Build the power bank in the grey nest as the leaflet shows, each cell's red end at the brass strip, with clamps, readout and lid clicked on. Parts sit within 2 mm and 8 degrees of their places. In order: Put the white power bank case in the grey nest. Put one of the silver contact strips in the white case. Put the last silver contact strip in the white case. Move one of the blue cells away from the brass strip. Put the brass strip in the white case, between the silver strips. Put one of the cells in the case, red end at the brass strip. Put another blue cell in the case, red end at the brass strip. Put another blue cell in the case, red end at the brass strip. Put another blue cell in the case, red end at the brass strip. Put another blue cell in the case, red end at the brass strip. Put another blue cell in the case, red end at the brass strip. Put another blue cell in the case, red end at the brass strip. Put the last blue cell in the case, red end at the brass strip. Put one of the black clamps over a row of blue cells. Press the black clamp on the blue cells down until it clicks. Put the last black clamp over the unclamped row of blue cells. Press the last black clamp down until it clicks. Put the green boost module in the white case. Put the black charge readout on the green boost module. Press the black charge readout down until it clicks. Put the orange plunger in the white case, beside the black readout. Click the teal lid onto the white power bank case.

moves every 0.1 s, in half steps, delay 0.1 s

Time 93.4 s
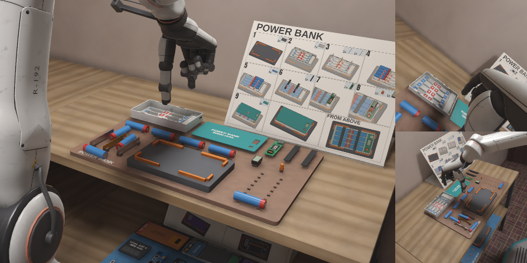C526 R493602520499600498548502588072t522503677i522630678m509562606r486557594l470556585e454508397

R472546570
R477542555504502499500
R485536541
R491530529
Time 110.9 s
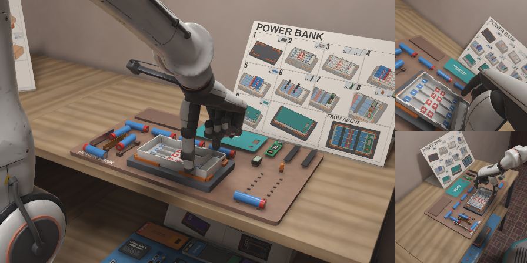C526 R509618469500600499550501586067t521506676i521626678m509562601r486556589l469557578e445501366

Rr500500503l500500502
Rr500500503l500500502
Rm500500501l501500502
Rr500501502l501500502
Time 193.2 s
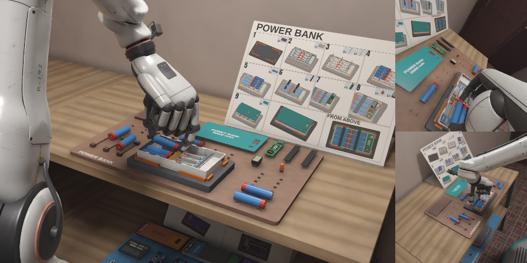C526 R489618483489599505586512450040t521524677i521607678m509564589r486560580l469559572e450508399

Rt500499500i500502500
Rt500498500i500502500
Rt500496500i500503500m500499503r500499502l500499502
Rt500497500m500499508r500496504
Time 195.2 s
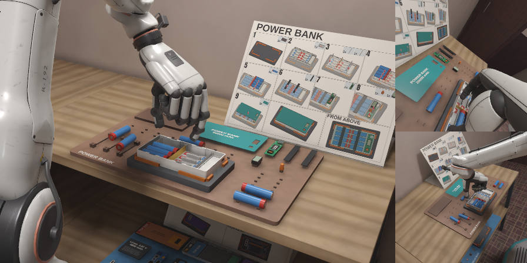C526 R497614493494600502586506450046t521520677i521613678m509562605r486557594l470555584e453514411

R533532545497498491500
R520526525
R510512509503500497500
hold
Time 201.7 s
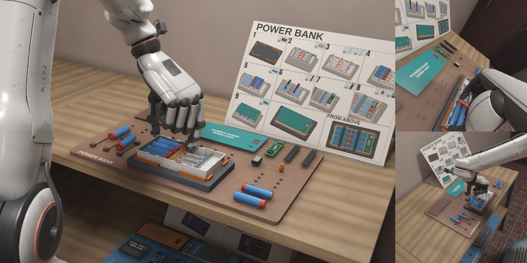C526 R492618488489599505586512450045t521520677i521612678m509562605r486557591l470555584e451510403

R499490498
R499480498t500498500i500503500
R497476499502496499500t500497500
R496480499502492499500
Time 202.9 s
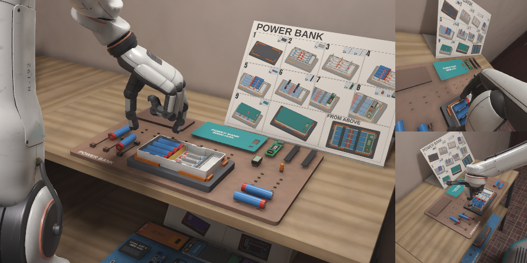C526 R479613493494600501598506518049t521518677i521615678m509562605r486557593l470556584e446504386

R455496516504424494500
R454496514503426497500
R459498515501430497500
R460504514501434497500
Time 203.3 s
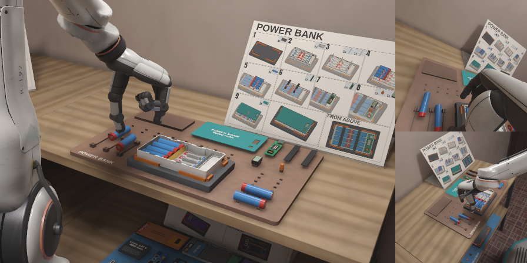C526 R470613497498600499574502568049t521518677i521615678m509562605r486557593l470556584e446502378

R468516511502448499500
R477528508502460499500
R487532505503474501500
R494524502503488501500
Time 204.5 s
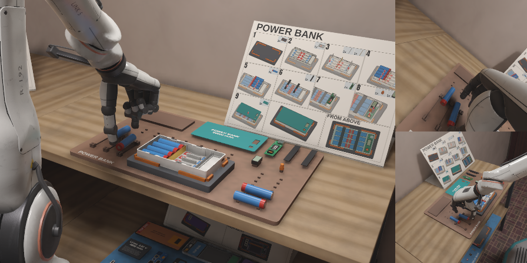C526 R463621500500600499541501591049t521518677i521615678m509562605r486557593l470556584e446503380

R499516498
R499520498
R501516497
R501512497
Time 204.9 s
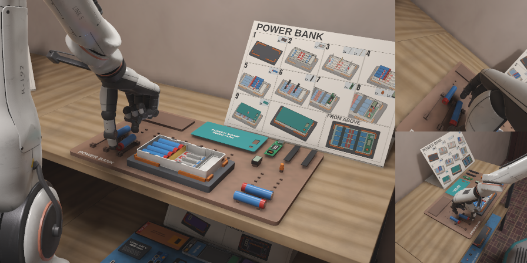C526 R463625500500600499541501591049t521518677i521615678m509562605r486557593l470556584e446503382

hold
hold
hold
Rt500504500i500497500
R502500499t500506500i500495500
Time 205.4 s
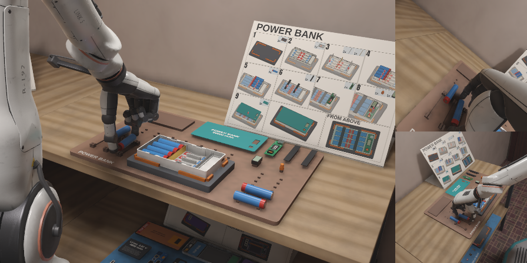C526 R463626499500600499541501591049t521518677i521615678m509562605r486557593l470556584e446503382

Rt500506500i500495500
Rt500505500i500495500
Rt500504500i500495500
R499498498t500504500i500495500
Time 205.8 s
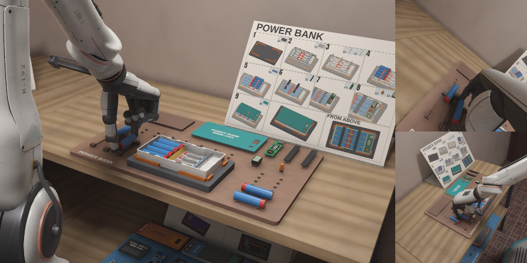C526 R463626500500600499541501591040t521524677i521609678m509562605r486557593l470556584e447503383

Rt500502500i500497500
Rt501506499i501494499m500500496r500500497l501500497
Rt501508499i501491499m500499495r500500496l501501496
Rr500500496
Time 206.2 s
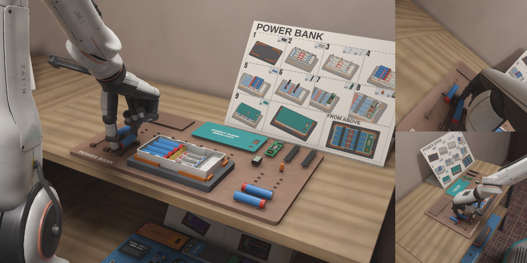C526 R463626500500600499541501591038t521525677i522607678m509562603r486557592l470556583e446503383

Rt500510499i500490499m500500495r500500496l501501496
Rm500500495r500500496
Rm500500496r500501496l501501497
R501496497m500500496r499501496l500501497
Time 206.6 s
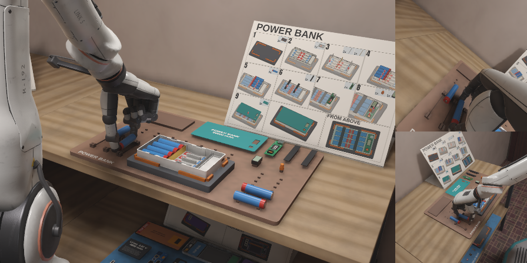C526 R463626500500600499541501591037t521525677i521607678m509561597r486557586l470557578e446503383

R503486497500502500500m500500496r499501496l500501497
R506472494501508502500i502490499m500500496r499501496l500501497
R514456486501518502500m500501497l500501497
R524448477501530502500
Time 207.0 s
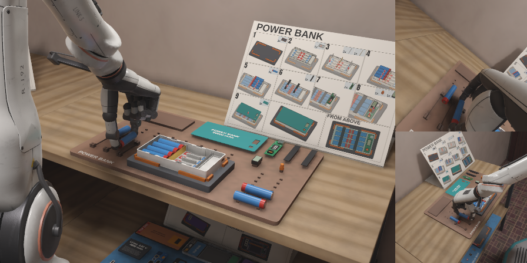C526 R464622499499600499545501589037t521525677i521607678m509561592r486558582l469559574e446502379

R535452468501546502500m500502498r500502498
R545462459501558504500
R551476452499568504500
R556492448498574505500
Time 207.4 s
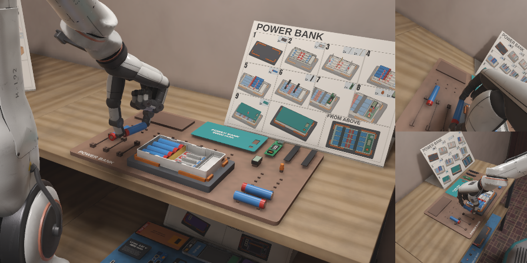C526 R472613491496600502574502567039t521525677i522607678m509563590r486560580l469559573e445502372

R558500447496576506500
R558500448495576504500
R558500448495574504500
R556500448494574506500
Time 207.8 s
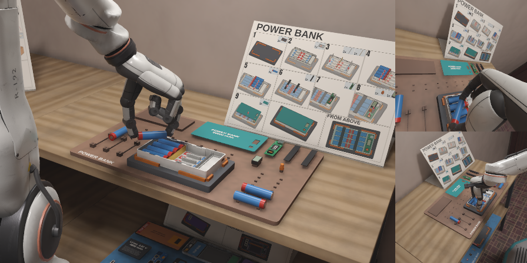C526 R484612480492600504598507517039t521525677i522607678m509563590r486560580l469559573e446502375

R554500449492572507500
R550502455491564505500
R542504462493554505500
R532504470495542504500
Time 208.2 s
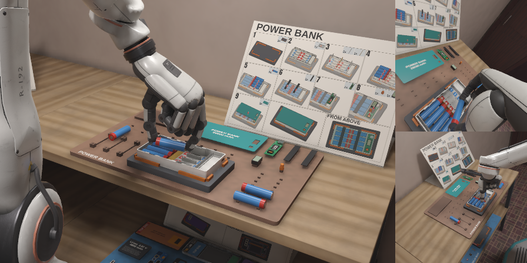C526 R494613470489599505593512466039t521525677i522607678m509563590r486560580l469559573e448503381

R520504480496526501500
R511506490496514501500
hold
R501500497
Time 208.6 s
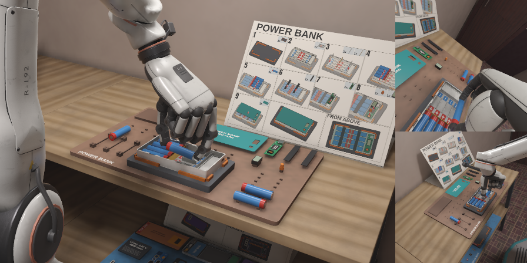C526 R498614467488599506586513450039t521525677i522607678m509563590r486560580l469559573e450503384

hold
hold
R502504499
R502510499
R499512498500502500500
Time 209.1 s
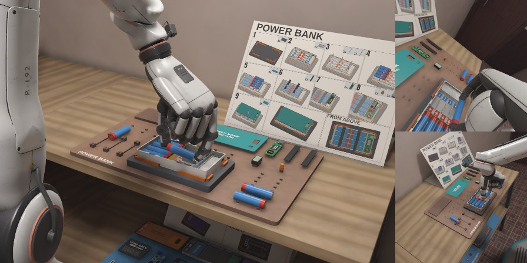C526 R498614467489599505586512451039t521525677i522607678m509563590r486560580l469559573e450504385

R499512498t502510499r499501499
R501510497
R501508497
R503504497
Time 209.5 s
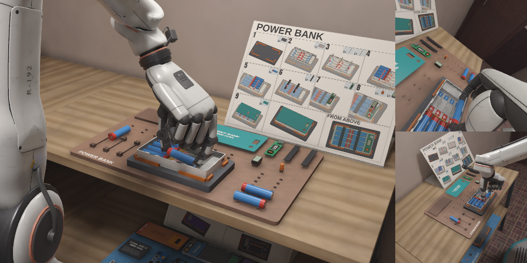C526 R498617467489599505586512450039t522525677i522607678m509563590r485560579l469559572e450504386

R505502496
hold
Rt500507499i500493499
R501498497t500503500i500498500
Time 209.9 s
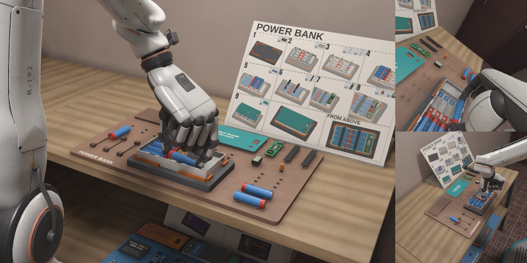C526 R499618466489599505586512450039t522525677i522607678m509563590r485560579l469559572e450504386

Rt500499500i500501500l500500501
Rt500499500i500501500l500500501
Rt500499500i500502500l501500500
Rt500498500i500503500l501500500
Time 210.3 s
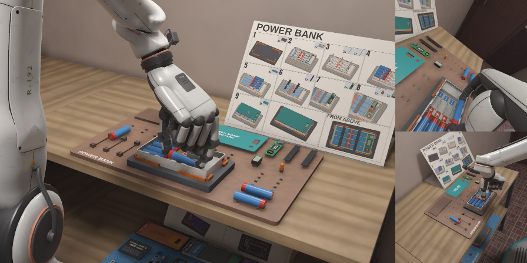C526 R499618466489599505586512450041t522523677i521608678m509563590r485561579l468559573e450504386

Rt500496500i500505500m500499502r500499502l501499501
Rt500497500i500503500m500499508l500499502
Rt500499500m500499508r501498509l501497507
Rm500500509r500498506l501499505
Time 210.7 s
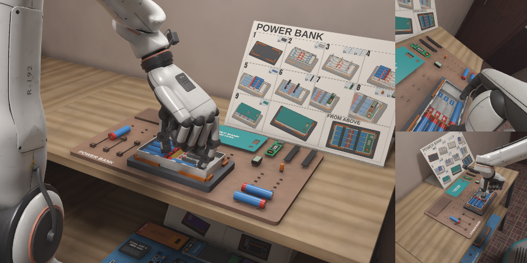C526 R499618466489599505586512450046t522520677i521612678m509562595r485559581l468558574e450504386

Rm500500508r500499504l501499503
Rr500500503l501500502
Rm500500504r500500503l500500502
Rr500500503l500500502
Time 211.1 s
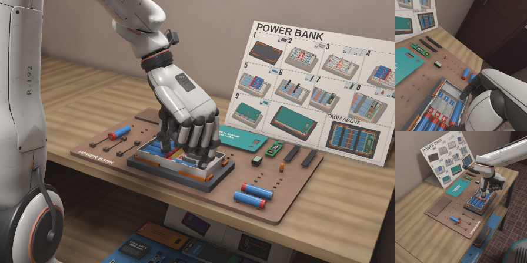C526 R499618466489599505586512450046t522520677i521612678m509562604r486558588l469556580e450504386

Rr500500503l500500502
Rr500500503l501500502
Rr500500503l501500502
R499500498r500499502
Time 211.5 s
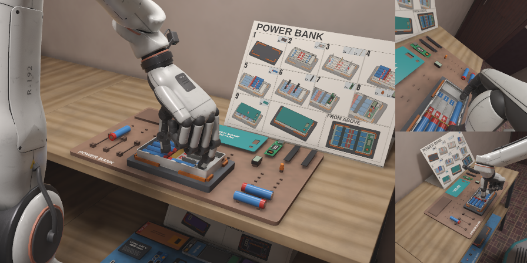C526 R499618466489599505586512450046t522520677i521612678m509562605r486558592l469556583e450504386

Rl500499501
Rl500499501
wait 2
R500490500
R500480500
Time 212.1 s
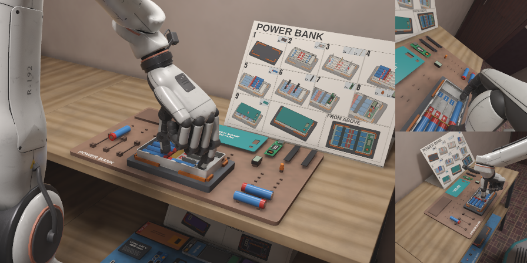C526 R499617466489599505586512450046t522520677i521612678m509562605r486557594l469555584e450504386

R503474497
R510474492t500498500i500502500
R531484485499500498500t500497500i500503500
R553496477498500494500
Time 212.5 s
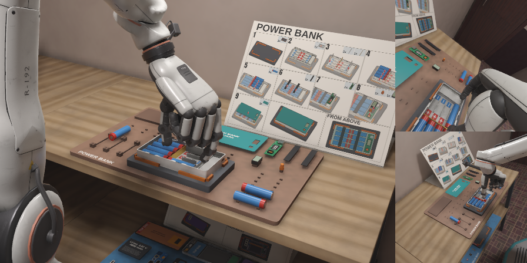C526 R502613465489599505586512450048t522519677i521614678m509562605r486557594l469555584e450503383

R573504466495500493500
R585508459495500493500
R589514458497500492500
R587516458497500491500
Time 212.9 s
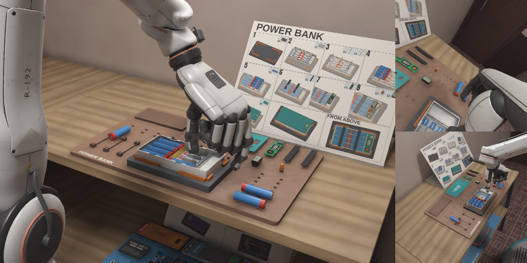C526 R519615457493600502586507450050t522518677i521615678m509562605r486557594l469555584e453503383

R581518460494500489500
R575518465495500491500
R553518475497500492500
R529516485
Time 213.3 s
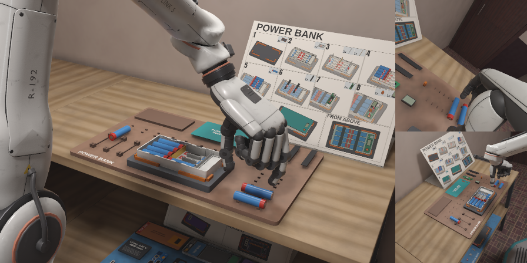C526 R535619450497600500587502450050t522518677i521615678m509562605r486557594l469555584e457504385

R511512494
R501506497
hold
hold
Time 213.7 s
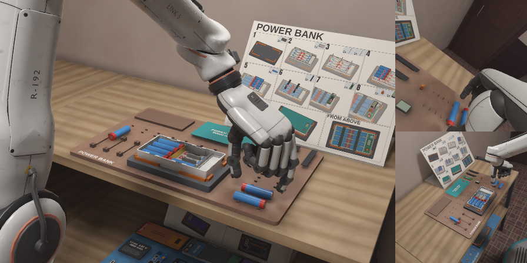C526 R536621449499600499587501450050t522518677i521615678m509562605r486557594l469555584e458505386

hold
R500504500
R500510500
R499518498499498498500
R499520498
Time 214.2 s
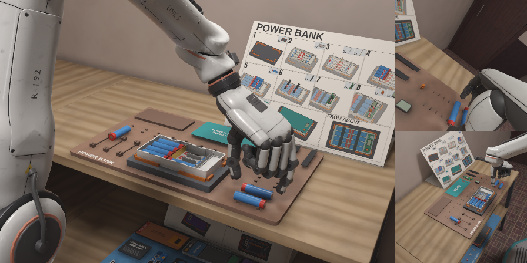C526 R536622449499600499587500450050t522518677i521615678m509562605r486557594l469555584e458505387

R499518498
R500512500
hold
R499500498
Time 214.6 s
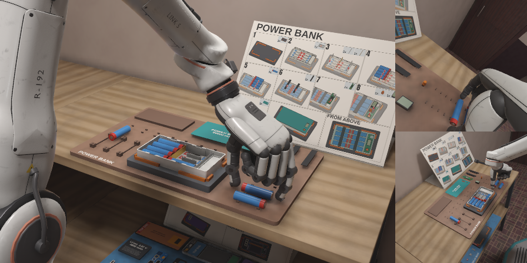C526 R536626449500600499587500451050t522518677i521615678m509562605r486557594l469555584e459505388

Rt500504500i500498500
Rt500506500i500495500
hold
Rt500505500i500495500
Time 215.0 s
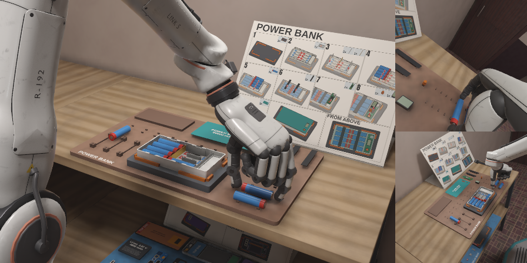C526 R536626449500600499587500451043t522523677i521611678m509562605r486557594l469555584e459505388

Rt500504500i500494500
Rt500504500i500494500
Rt500501499i500498499
Rt500505499i500495499m500500498r500501498l501500499
Rt500509499i501491499m500499495r500500496l501501496
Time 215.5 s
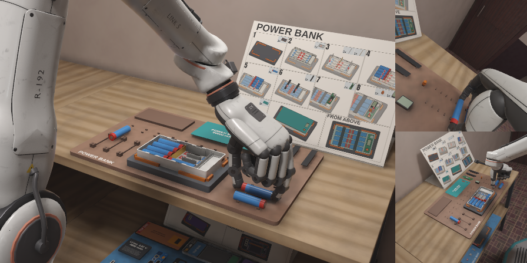C526 R536626449500600499587500451039t522524677i521608678m509562605r486557593l470555584e459505388

Ri501491499r500500496
Rt500510499i501490499m500500495r500500496l501501496
Rm500500495r500500496l501501497
Rt501510499r500500496l501501497
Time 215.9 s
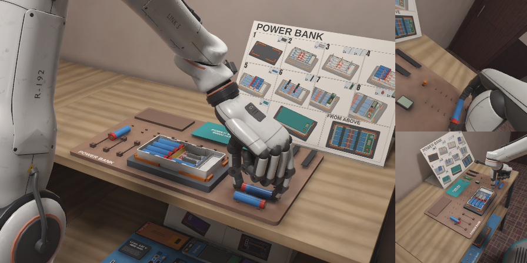C526 R536626449500600499587500451038t521525677i521607678m509562598r486557588l470557579e459505388

Rm500500496r500501496l500501497
Rm500500496r500501496l500501497
R499496498
R496486501m500501496r499501496l500501497
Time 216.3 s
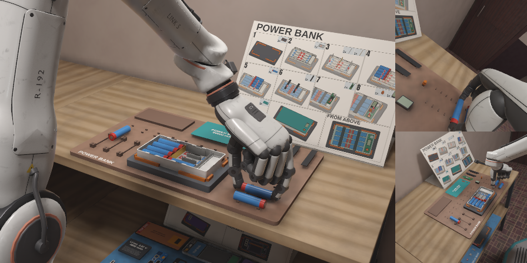C526 R536626449500600499587500451038t521525677i521607678m509562593r486558583l470558575e459505388

R487472507501500502500
R468458518503500503500
R448448532504500505500m500502498r500502498l500501499
R428452543502500506500
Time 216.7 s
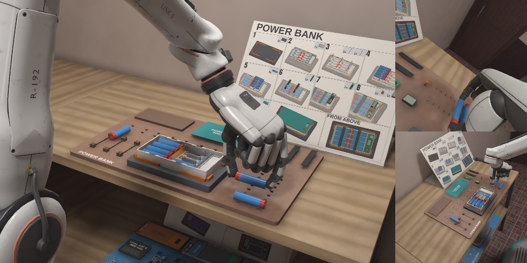C526 R530618453498600501587502451038t522525677i521607678m509563590r486559580l469559573e455504385

R416464549503500508500
R412482551503500509500
R412494551503500509500
R419502548503500509500
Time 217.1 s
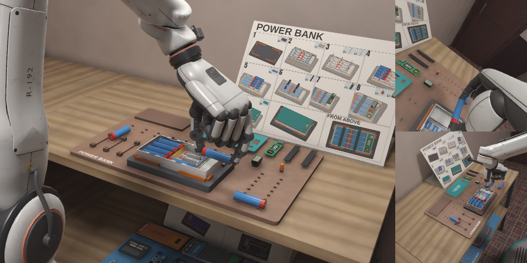C526 R511613464494600503587506450039t522525677i521607678m509564589r486560579l469560572e452504386

R430502542505500509500
R454504527
R475504513502498506500
R491504503
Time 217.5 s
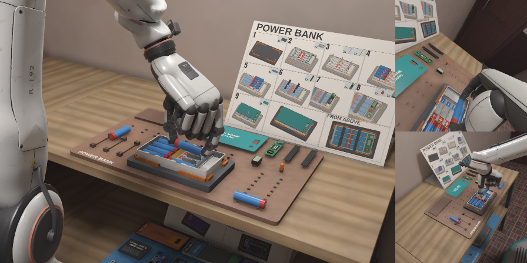C526 R500614471491599504586510451039t522525677i521607678m509564589r486560579l469560572e451505388

hold
hold
hold
R499504498501500502500
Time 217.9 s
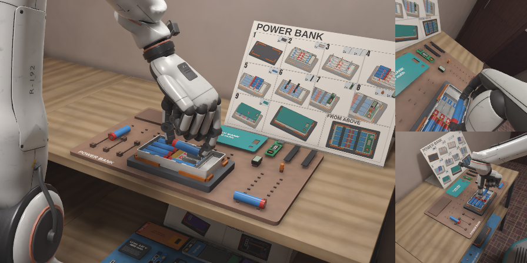C526 R500614471490599505587511451039t522525677i521607678m509564589r486560579l469560572e451505388

R501510497501502502500
R501514497
R499514498
R499510498
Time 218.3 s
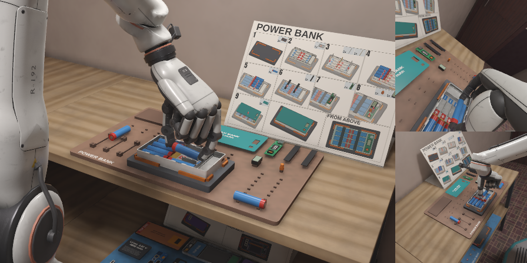C526 R500617471489599505586512450039t522525677i521607678m509564589r486560579l469560572e451505389

R501506497503500501500
R503504497
R505502496
hold
